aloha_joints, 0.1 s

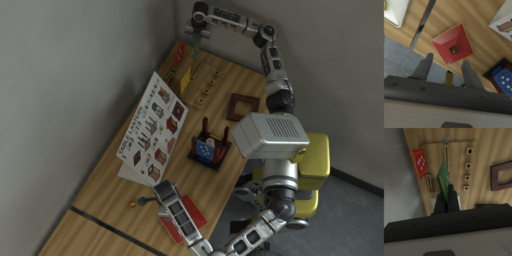R joints 127 77 -111 74 93 -104 97, 408 -546 264, 5 -1 -100, -98 19 -5, 2. L joints 98 47 -81 98 -82 104 -128, 450 220 238, 0 0 -100, 0 -100 0, 60. Torso joints 378. Base. Camera 297 698 1856, 5 -45 -89, -100 -10 -1
[1.706, 0.828, -1.408, 1.717, -1.439, 1.816, -2.229, 0.54, 2.211, 1.339, -1.932, 1.299, 1.625, -1.811, 1.698, 0.02, 0.378, 0.000, 0.000, 0.000]

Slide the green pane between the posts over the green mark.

[1.705, 0.829, -1.408, 1.717, -1.440, 1.815, -2.230, 0.54, 2.210, 1.352, -1.888, 1.445, 1.667, -1.847, 1.523, 0.00, 0.379, 0.000, 0.000, 0.000]
